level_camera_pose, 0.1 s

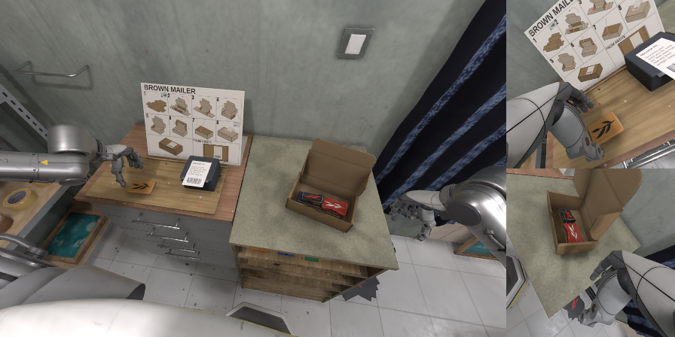R 445 563 252, 9 94 -33, -27 34 90, 42, tips 12 11 134, 16 91 135, 7 47 80, -11 43 71. L -427 565 447, -1 99 -15, -9 -15 -98, 75, tips 11 -5 134, 25 -97 136, 7 -97 136, -12 -98 131. Base. Head 15 50. Camera 1540, 0 77 64, 100 0 0
R611641313509594467473534590042t500500500i500500500m500500500r500500500 L393641362499599485491485402075t500500500i500500500m500500500r500500500 B500500500 E500500

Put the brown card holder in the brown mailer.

R611641313509594467473534590043t500499500i500501500 L391643363499599486492486401075
